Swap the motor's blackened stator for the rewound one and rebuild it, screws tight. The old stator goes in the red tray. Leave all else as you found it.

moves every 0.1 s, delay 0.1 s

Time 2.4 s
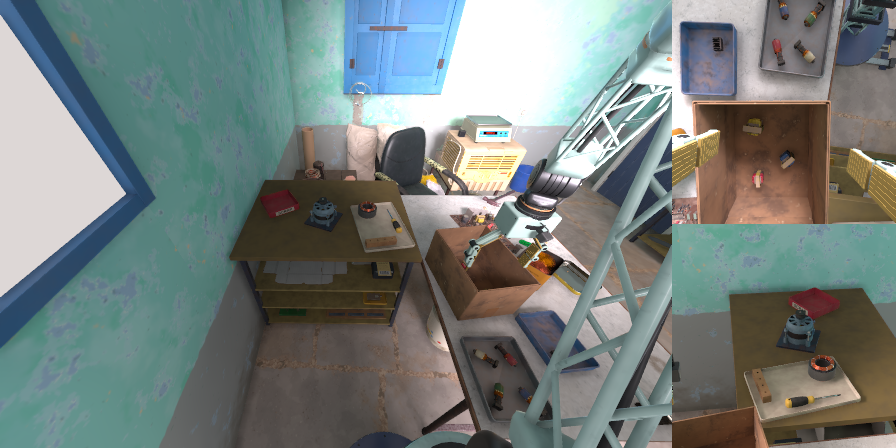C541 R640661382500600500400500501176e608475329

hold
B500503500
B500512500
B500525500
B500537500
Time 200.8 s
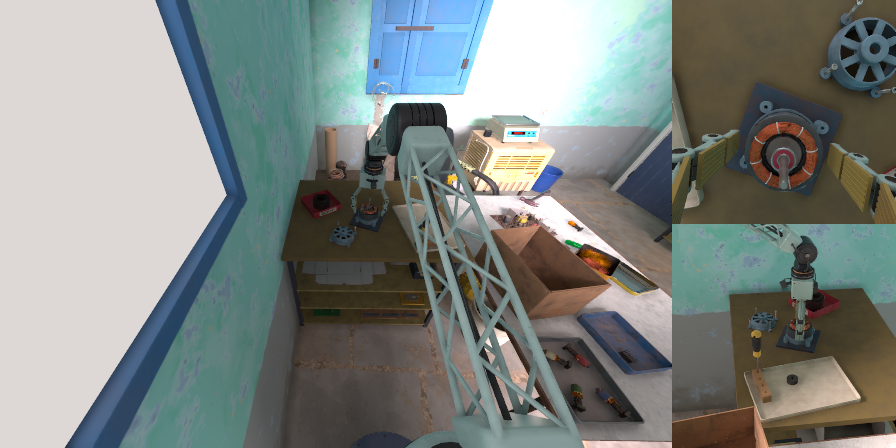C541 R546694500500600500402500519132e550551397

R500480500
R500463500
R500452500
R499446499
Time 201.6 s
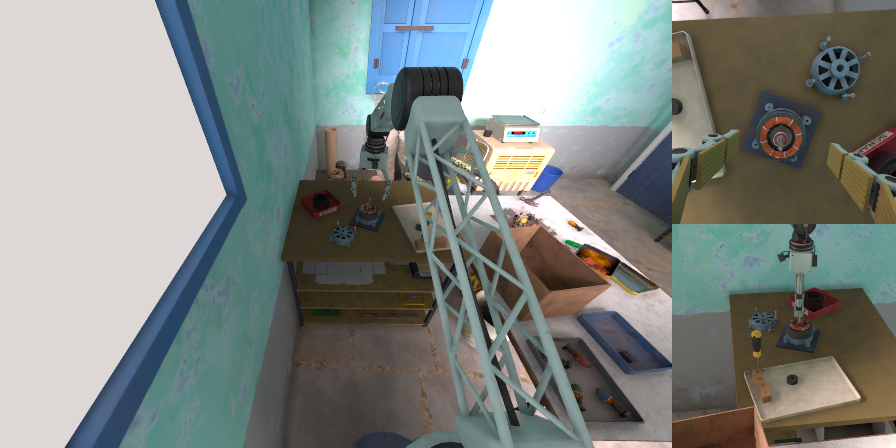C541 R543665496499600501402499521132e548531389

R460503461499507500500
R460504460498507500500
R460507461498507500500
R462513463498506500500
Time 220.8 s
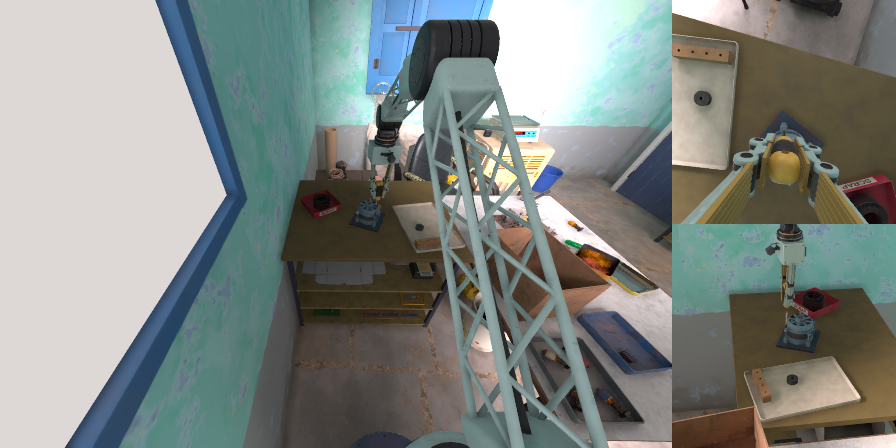C541 R552654484500600500400500495030e553515380

R500502500500542501500
R499502500499541501500
R499502500500541500500
R499502500500541500500
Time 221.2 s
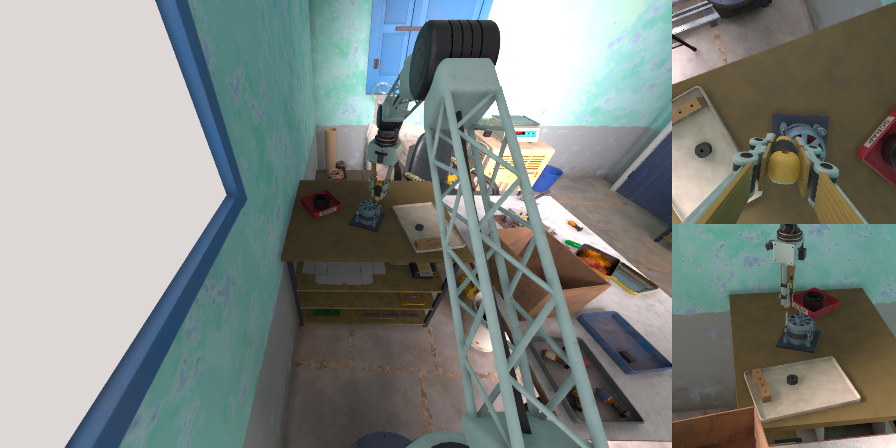C541 R552654484499600500416500554030e553515380

R500502500500542500500
R500502501500542501500
R500502501500541501500
R500502500500541500500
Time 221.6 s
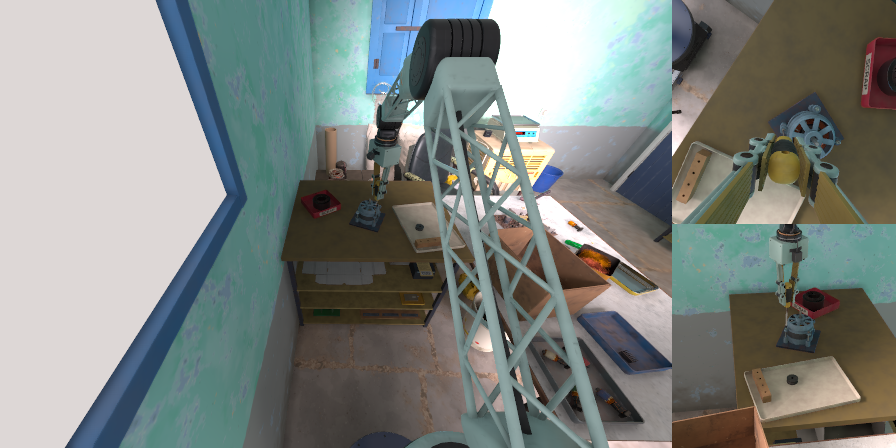C541 R552654485499600500463500593030e553515380

R500502500500542500500
R500502500500542500500
R500502501500541501500
R500502501500541501500
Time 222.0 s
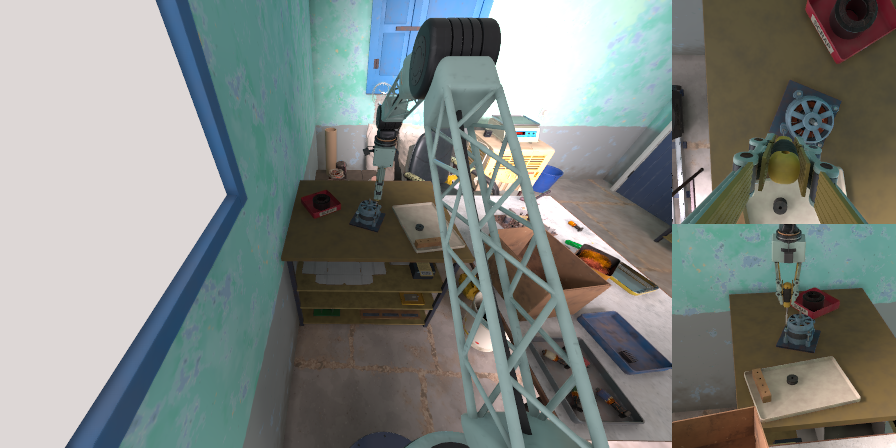C541 R552654485500600501524499597030e553515379

R500502501500542500500
R500502501500542500500
R500502501500541500500
R500502500500541501500
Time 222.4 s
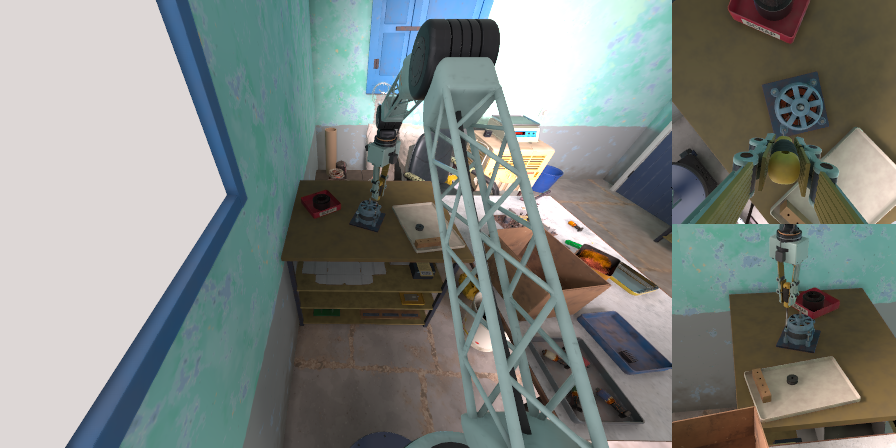C541 R552654485500600501576500566030e553515380

R500502500500540500500
R500502500500529500500
R500501500500515500500
R500499500500502500500
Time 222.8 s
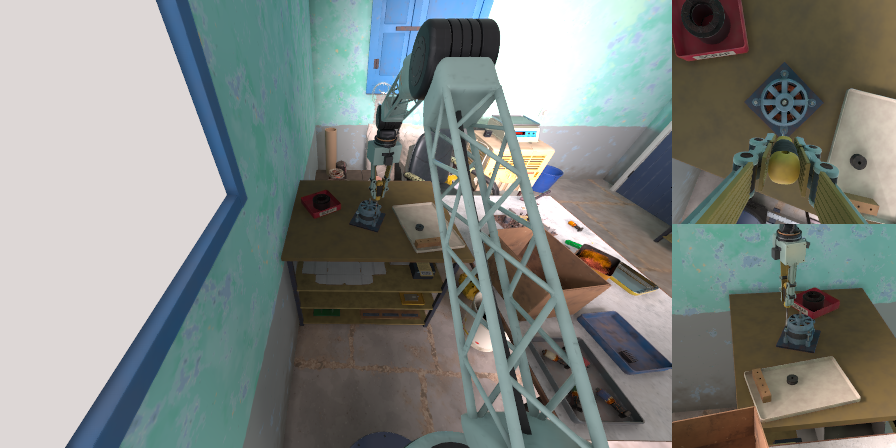C541 R552654485500600501597500522030e553515380

R500496500500492500500
R500495501500478500500
R500496500500466500500
R500498500500461500500
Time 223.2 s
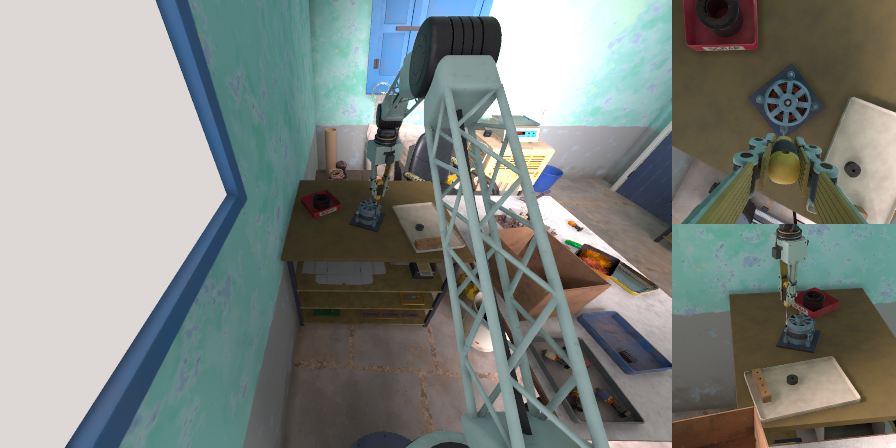C541 R552653485500600501591500542030e553514379

R500499500500460500500
R500499500500459500500
R499500500499459500500
R499500499499460500500
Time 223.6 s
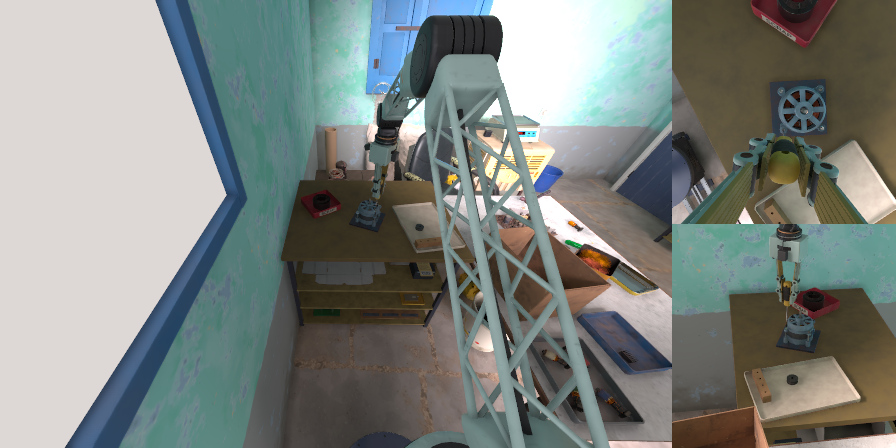C541 R552653485500600501550500587030e553514379

R500501499500460500500
R500500499500459500500
R500500500500459500500
R500500500500459500500
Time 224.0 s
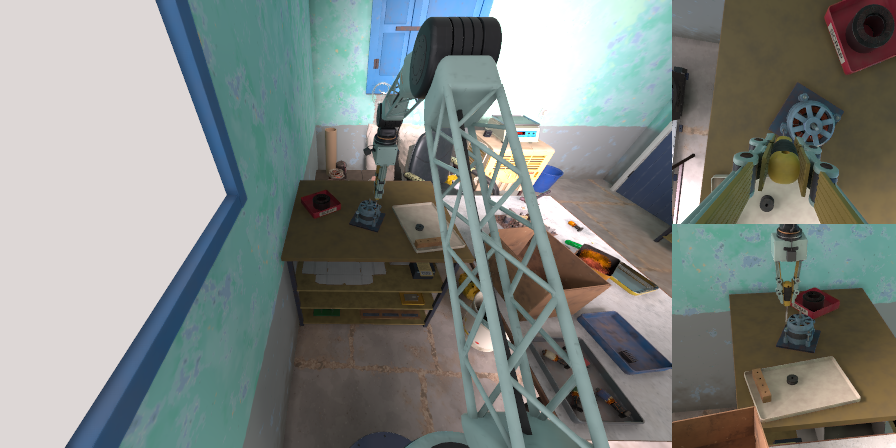C541 R552653484499600500491500600030e553514379

R501500500500460500500
R501499499500460500500
R500500499500459500500
R500501500500459500500
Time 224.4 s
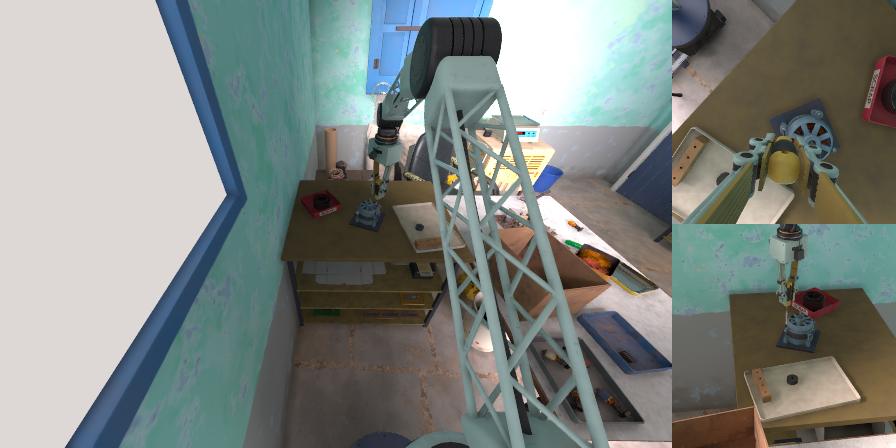C541 R552653484499600500436500577030e554515379

R500500500500459500500
R500500500500459500500
R500500500500459500500
R501500500500460500500
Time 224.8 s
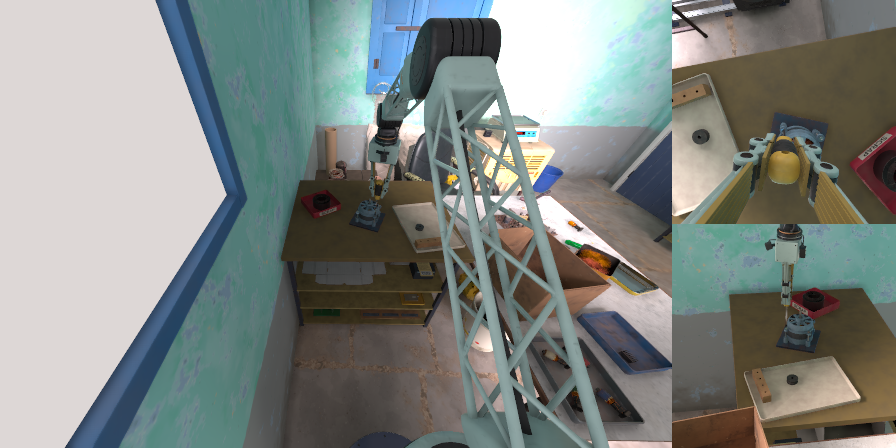C541 R552653484500600500403500525030e554515379

R501500500500460500500
R500499500500459500500
R500500500500459499500
R500500500500459499500
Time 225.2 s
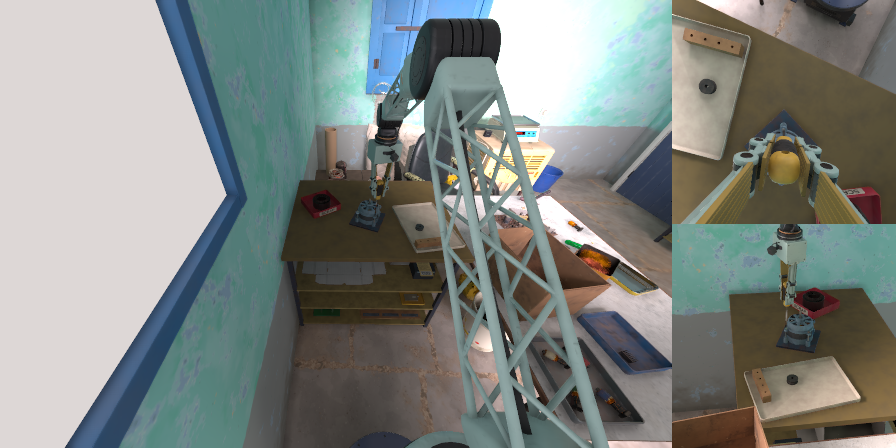C541 R552653484500600499406500465030e554515380

R500500500500459500500
R500500501500459500500
R501500501500460500500
R500500500500460500500
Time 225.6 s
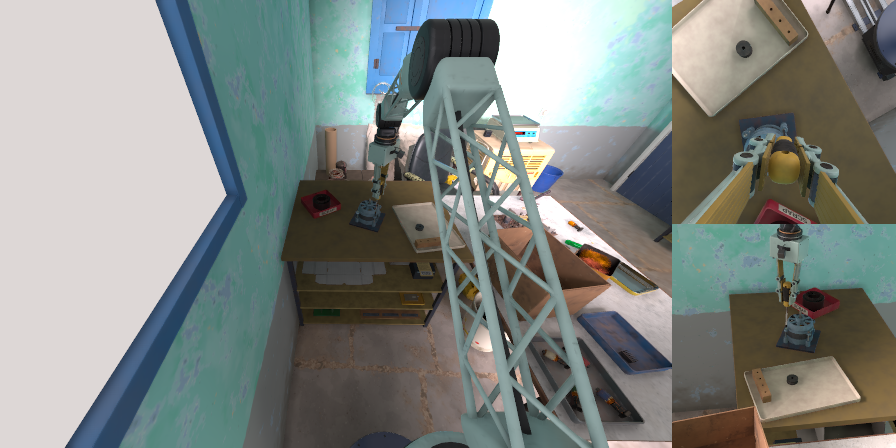C541 R552653485501600500443500418030e553515380

R500500500500459500500
R500500500500459500500
R500501500500463500500
R500504500500471500500
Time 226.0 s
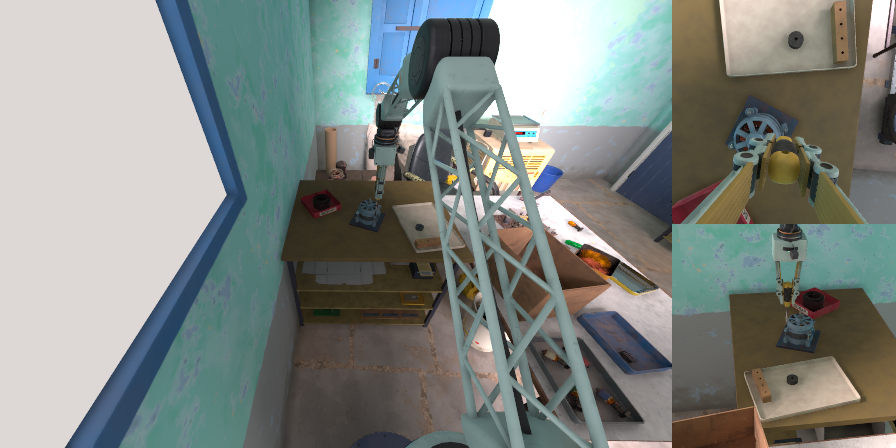C541 R552653485501600500500500400030e553515379

R500505500500481500500
hold
R500502500500498500500
hold
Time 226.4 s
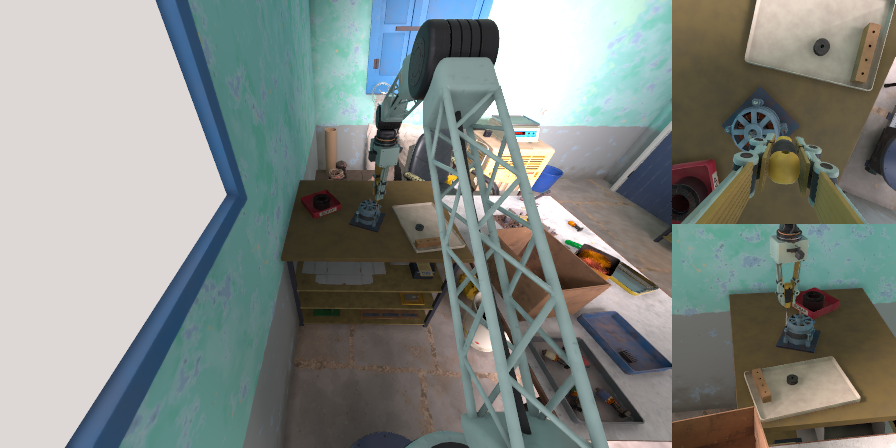C541 R552654485501600500524500403030e553515380

hold
R500502500500518500500
R500502500500535500500
R500502500500541500500
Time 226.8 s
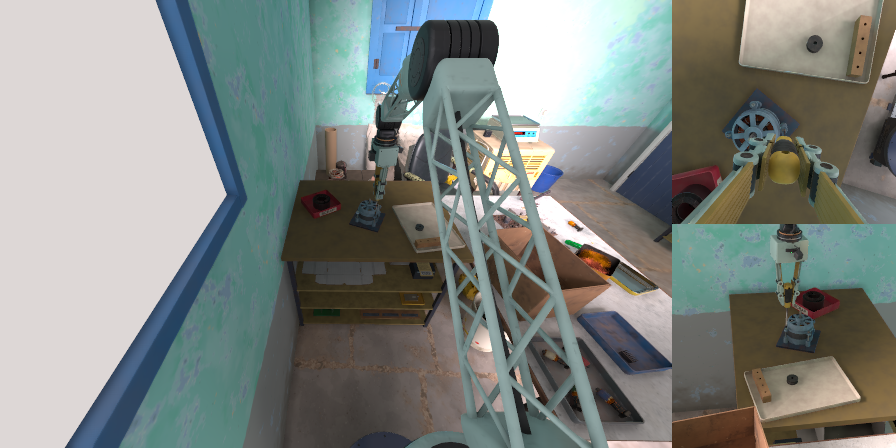C541 R552654485501600500508500400030e553515380

R500502500500541500500
R500502499500542500500
R500502499500542500500
R500502499500542500500
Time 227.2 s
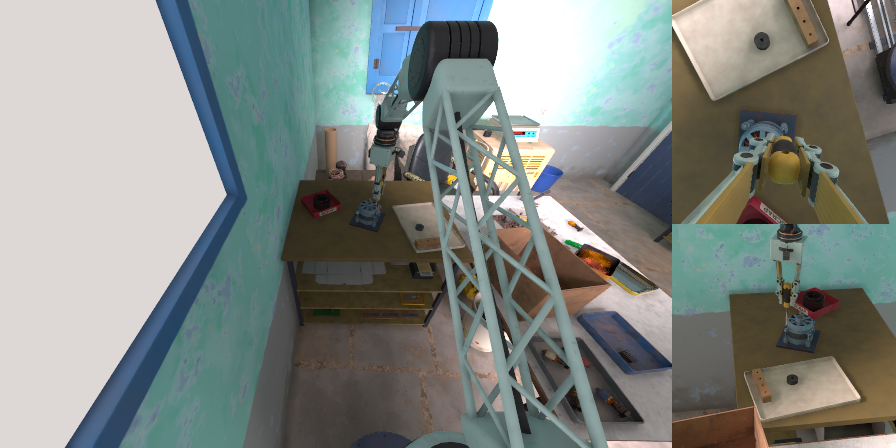C541 R552654485501600500449500414030e553516380

R500502500500542500500
R500502500500542500500
R500502500500542500500
R500502499500542500500
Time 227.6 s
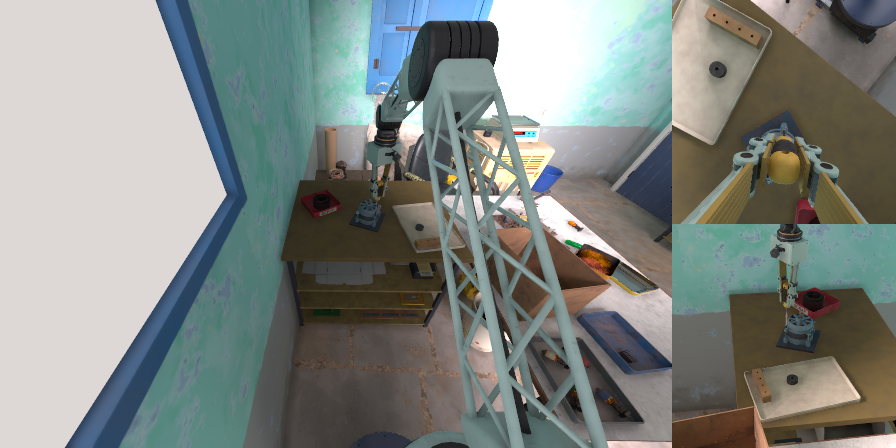C541 R552654484501600499409500458030e553516380

R500502499500541500500
R500502500500542500500
R499502500500542500500
R499502500500542500500
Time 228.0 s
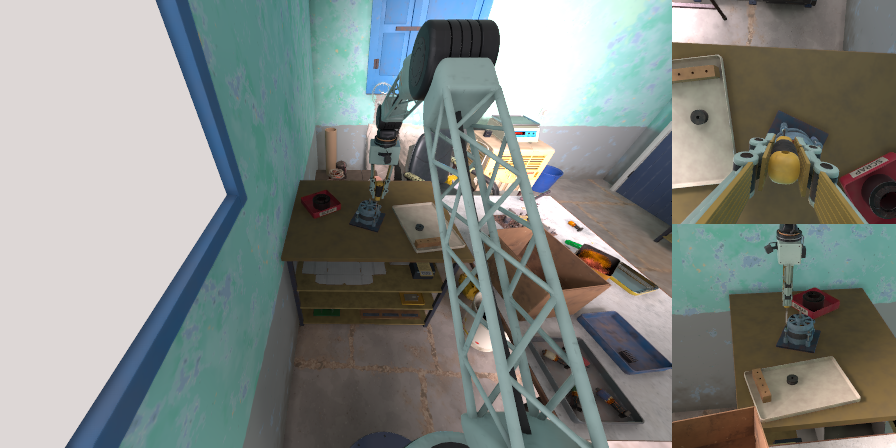C541 R552654484500600500402500518030e553515380

R500502500500542500500
R500502500500542501500
R500502501500541501500
R500502500500541500500
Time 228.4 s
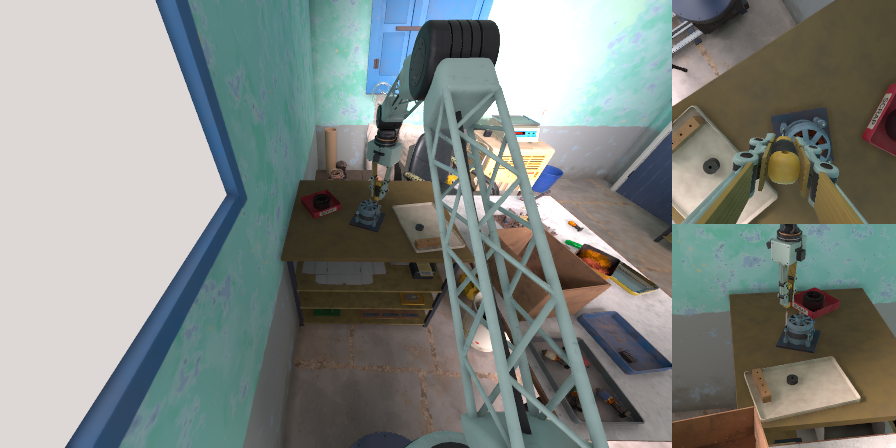C541 R552654484499600500429500571030e553515380

R499502500500542500500
R500502500500542500500
R500502500500542500500
R500502501500542500500
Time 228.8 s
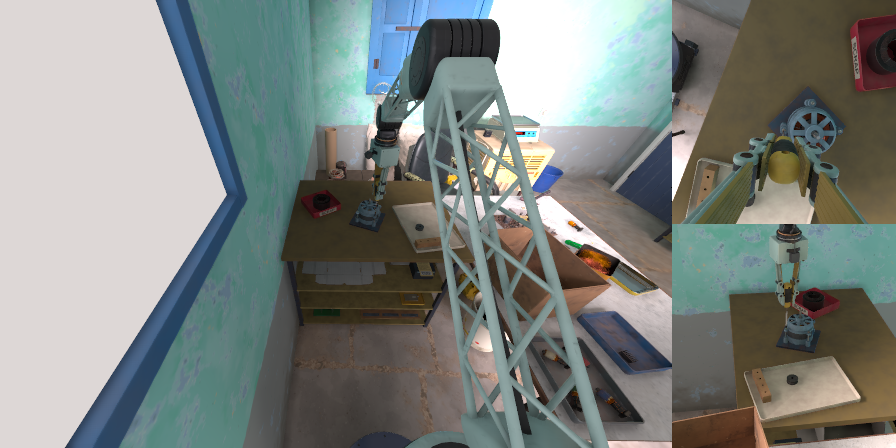C541 R552654484500600500482500598030e553515380

R500502501500542500500
R500502501500542500500
R500502500500542500500
R500502500500542500500
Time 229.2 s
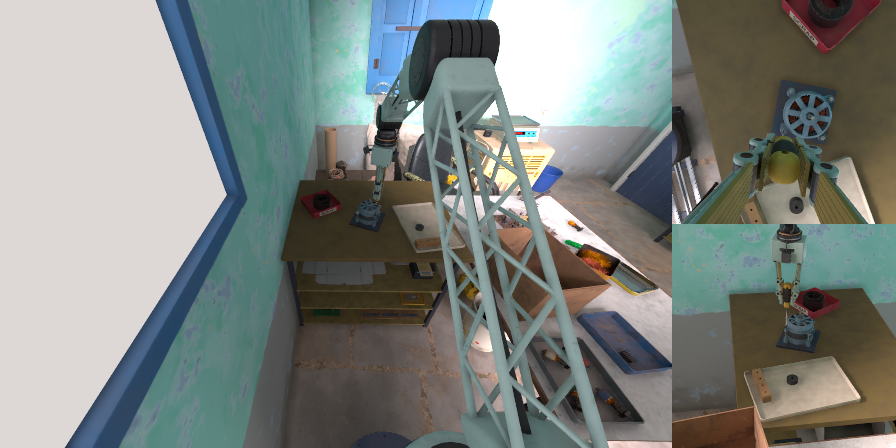C541 R552654485500600500542500591030e553515380

R500502500500542500500
R500502501500542500500
R500502501500542500500
R500502500500538500500
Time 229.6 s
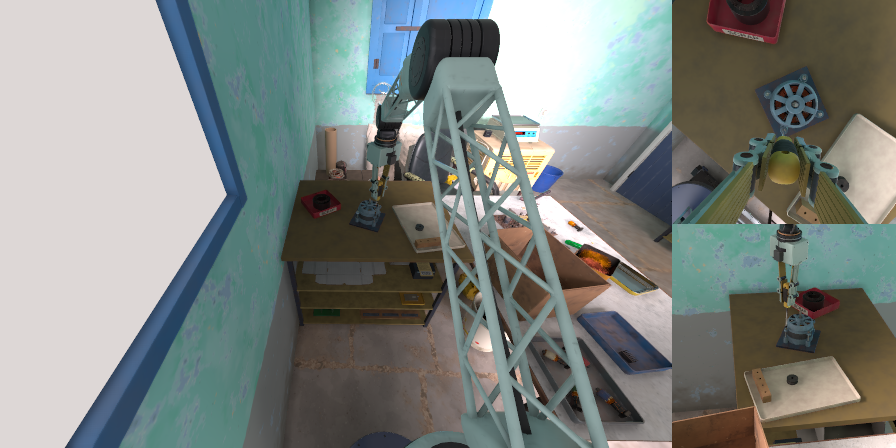C541 R552654485500600500587500550030e553515380

R500502500500526500500
R500501500500513500500
R500499500500502500500
R500496500500491500500
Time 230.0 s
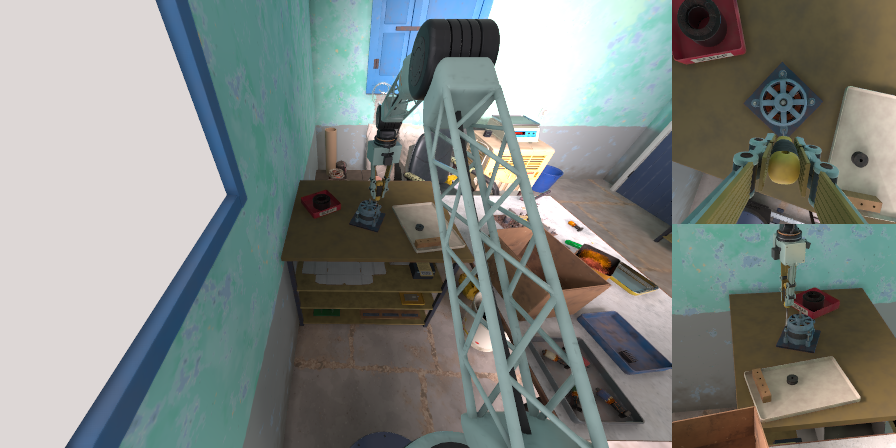C541 R552654485500600501598500521030e553515380

R500495500500476500500
R500496500500464500500
R500499500500460500500
R500499500500460500500
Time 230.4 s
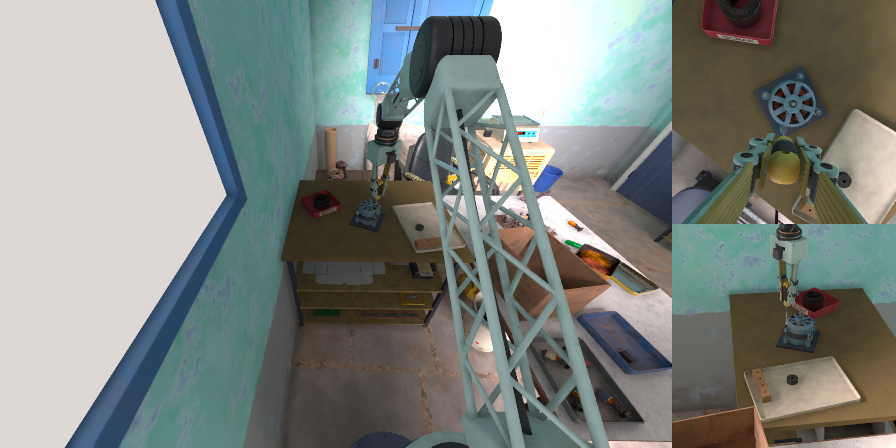C541 R552653485500600501582500558030e553514379

R500500500499459500500
R500500500499459500500
R499501500500459500500
R499500499500459500500
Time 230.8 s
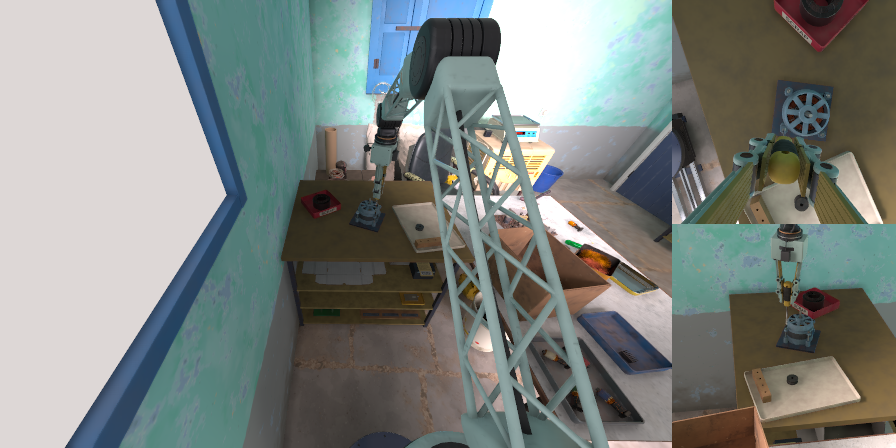C541 R552653485500600500534500594030e553515379

R500500499500459500500
R501500499500460500500
R501500500500460500500
R500499500500459500500
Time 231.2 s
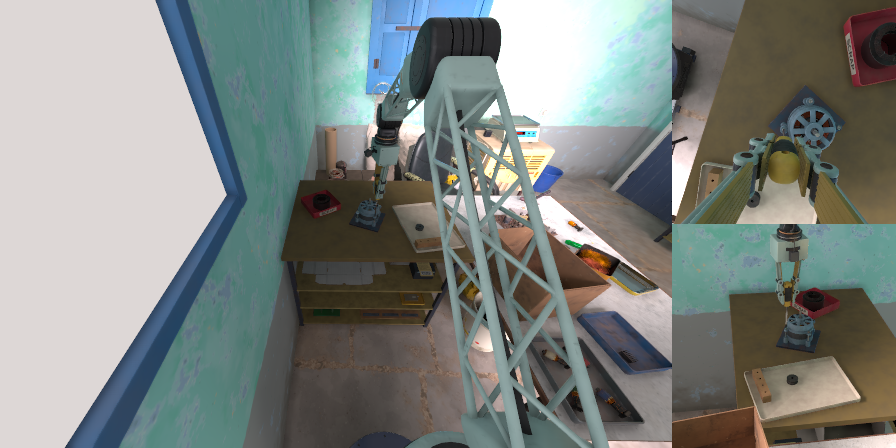C541 R552653484500600500474500596030e553515379

R500500500500459500500
R500500499500459500500
R500500499500460500500
R500500500500460500500
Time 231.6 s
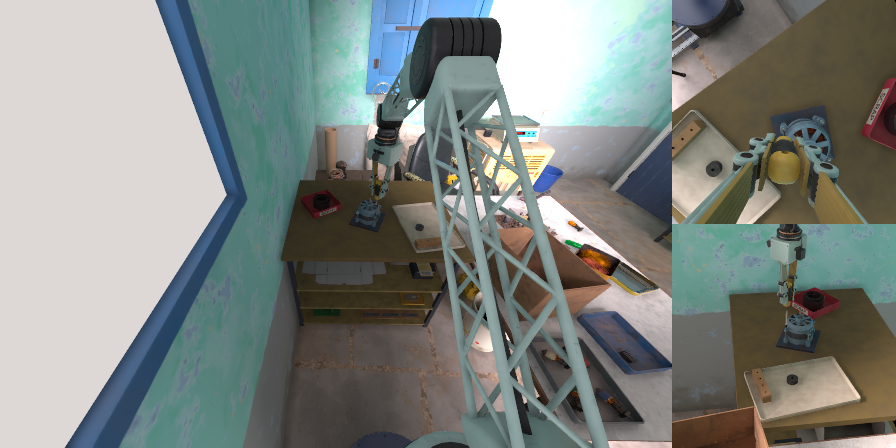C541 R552653484500600500423500563030e553515379

R500500500500459500500
R500500500500459500500
R501500500500459500500
R501500500500459500500
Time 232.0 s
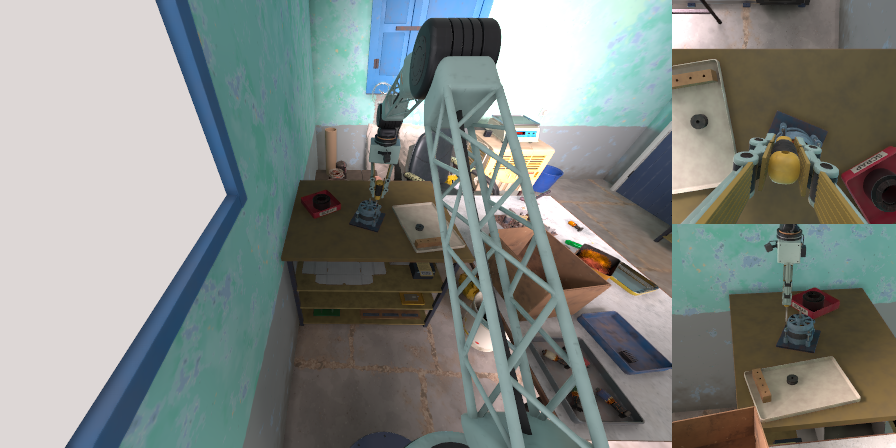C541 R552653484500600500400500507030e553515379

R501500500500460500500
R500499500500460499500
R500500500500459499500
R500500500500459500500
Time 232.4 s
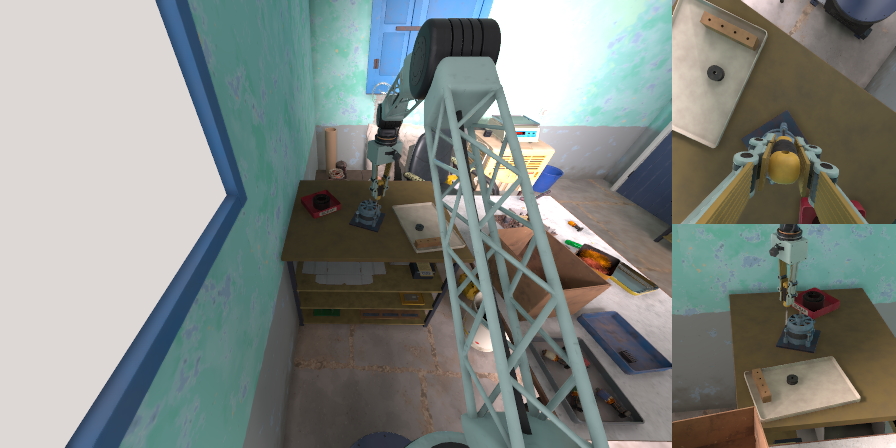C541 R552653484500600500414500449030e553515379

R500500501500459500500
R500500501500459500500
R500500500500460500500
R500500500500460500500
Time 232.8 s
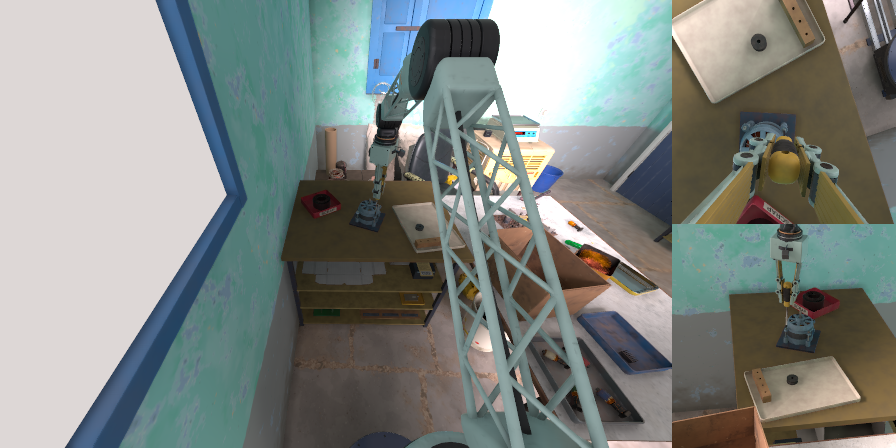C541 R552653484501600500460500409030e553515380

R500499500500459500500
R500502501500464500500
R500505500500473500500
R500505500500484500500
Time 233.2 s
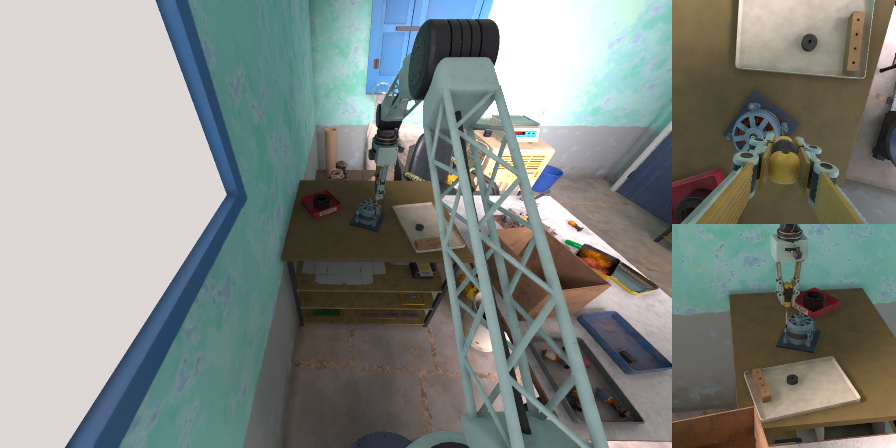C541 R552654485501600500514500401030e553515380

R500502500500493500500
R500502500
hold
hold
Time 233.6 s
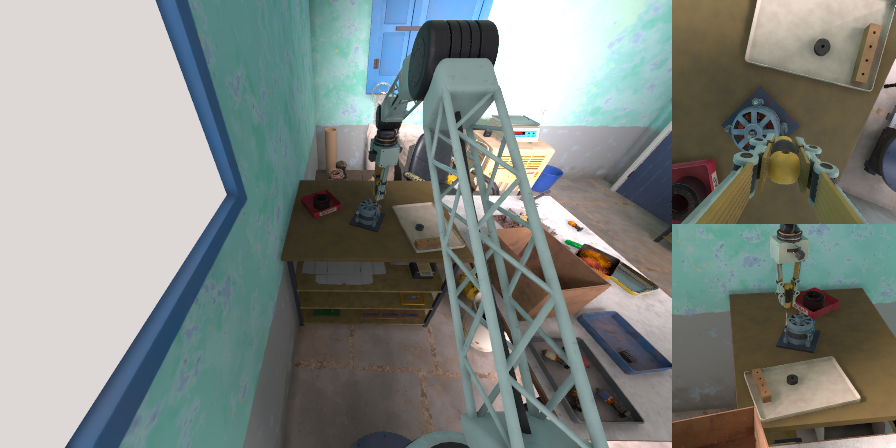C541 R552655485501600500524500403030e553515380

R500502500500518500500
R500502500500535500500
R500502500500541500500
R500502499500541500500
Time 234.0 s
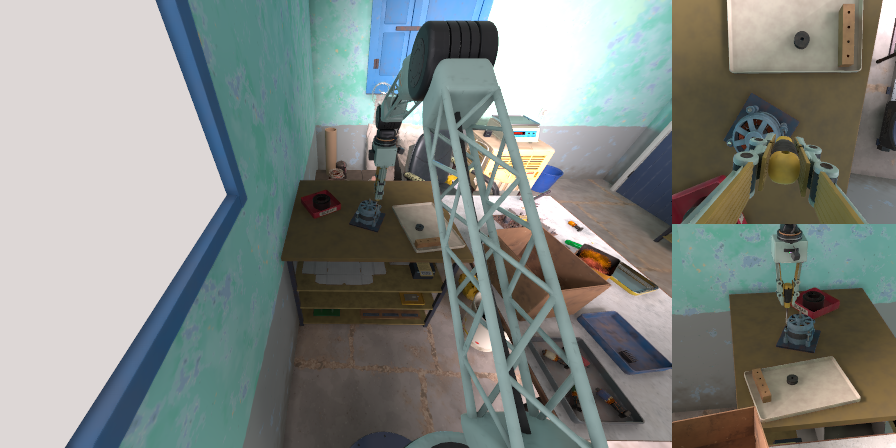C541 R552655485501600500492500400030e553516380

R500502499500542500500
R500502499500542500500
R500502500500542500500
R500502500500541500500
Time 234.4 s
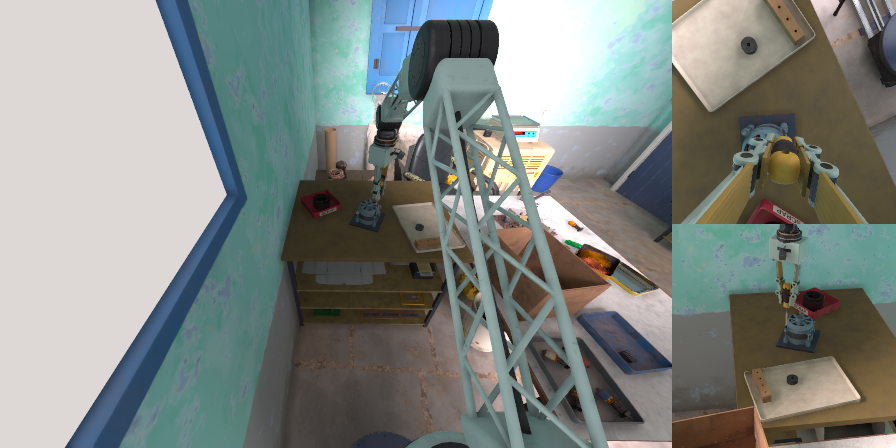C541 R552655484501600500437500423030e553515380

R500502500500541500500
R500502500500542500500
R500502500500542500500
R500502500500541500500
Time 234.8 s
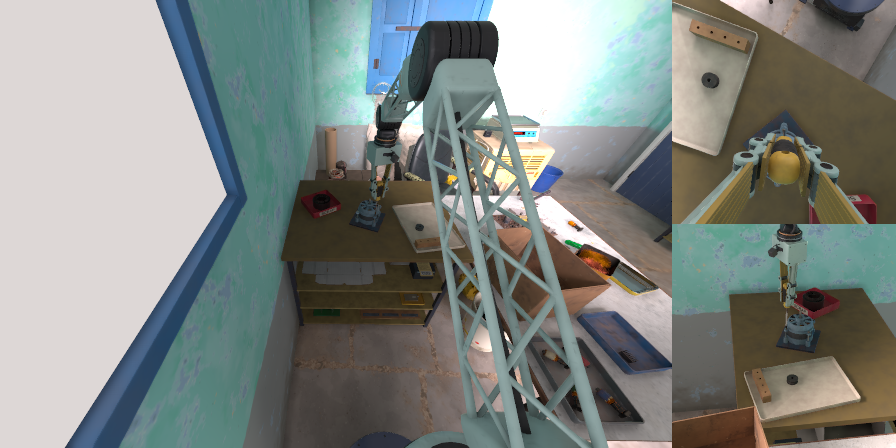C541 R552655484500600499404500473030e553516380

R500502499500542500500
R500502499500542500500
R500502500500542500500
R499502500500542500500
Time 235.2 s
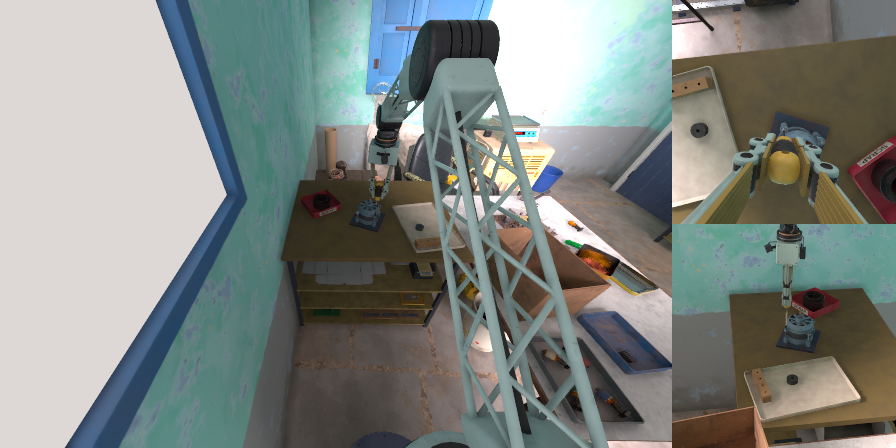C541 R552655484500600500405500532030e553515380

R499502500500542500500
R500502500500541500500
R500502501500541501500
R500502501500542501500
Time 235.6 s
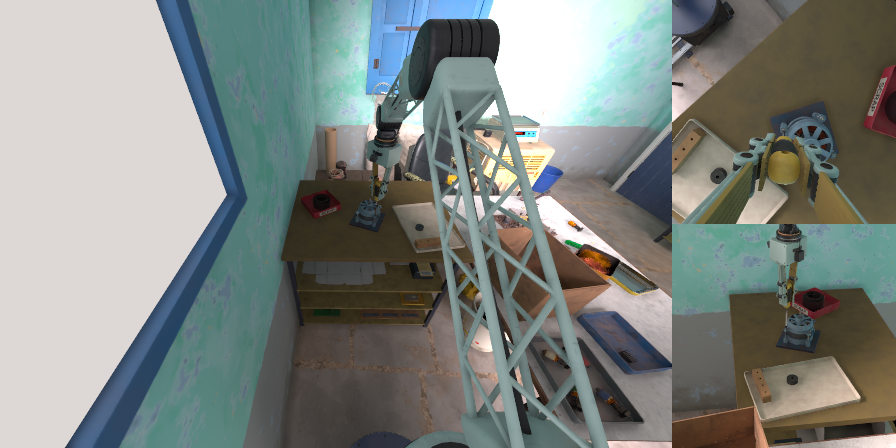C541 R552655484500600500441500581030e553515380

R500502500500542500500
R500502500500542500500
R500502501500542500500
R500502501500542500500
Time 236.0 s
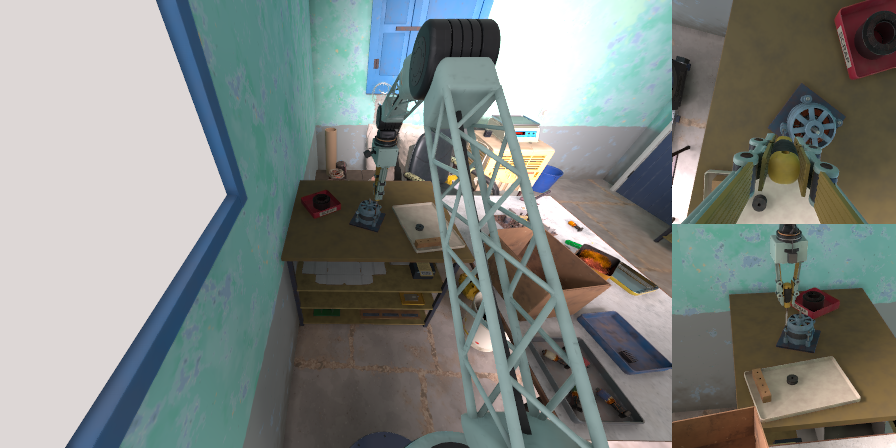C541 R552655485500600500498500600030e553515380

R500502501500542500500
R500502500500541500500
R500502500500541500500
R500502500500542500500
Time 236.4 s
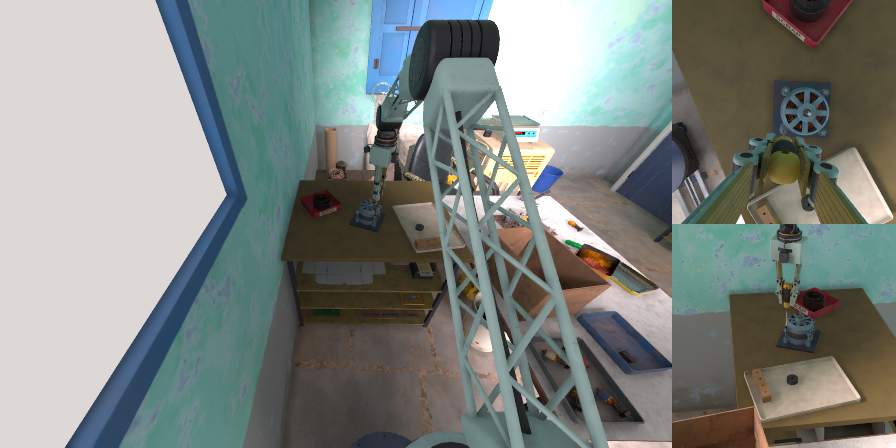C541 R552655485500600500555500583030e553515380

R500502500500542500500
R500502501500542500500
R500502500500538500500
R501502500500526500500
